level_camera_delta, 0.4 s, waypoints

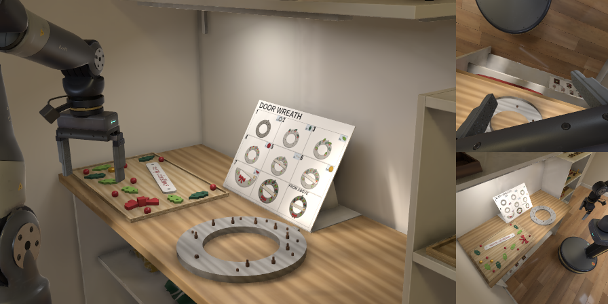R -276 371 1057, 0 100 0, -94 0 34, 110. Base. Camera 1460, -1 30 95, 100 3 0

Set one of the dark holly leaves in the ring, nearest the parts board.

R500500500 B565585440
